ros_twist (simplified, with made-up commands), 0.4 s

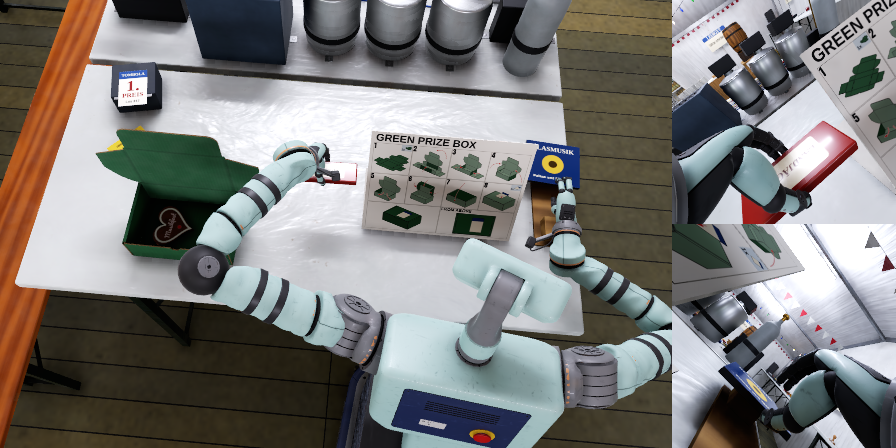R 610 -216 848, 77 2 -64, 64 2 77, 36, tips 13 15 105, 17 64 105, 4 64 105. L 496 364 936, -5 -21 -98, -99 -9 7, 50, tips 13 -8 104, 18 -71 105, 4 -70 105. Base. Camera -145 225 2111, 40 6 -91, 20 -98 2

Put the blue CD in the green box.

right_twist: {linear: {x: 0.034, y: 0.002, z: -0.043}, angular: {x: 0.00, y: 0.00, z: 0.00}}
right_gripper: {position: 0.036}
right_thumb: {thumb_x: 0.000, thumb_y: 0.000, thumb_z: 0.000}
right_index: {index_x: 0.000, index_y: 0.000, index_z: 0.000}
right_middle: {middle_x: 0.000, middle_y: 0.000, middle_z: 0.000}
left_twist: {linear: {x: -0.001, y: 0.000, z: -0.002}, angular: {x: 0.00, y: 0.00, z: 0.00}}
left_gripper: {position: 0.035}
left_thumb: {thumb_x: 0.000, thumb_y: 0.000, thumb_z: 0.000}
left_index: {index_x: 0.000, index_y: 0.000, index_z: 0.000}
left_middle: {middle_x: 0.000, middle_y: 0.000, middle_z: 0.000}
cmd_vel: {linear: {x: 0.000, y: 0.000}, angular: {z: 0.000}}
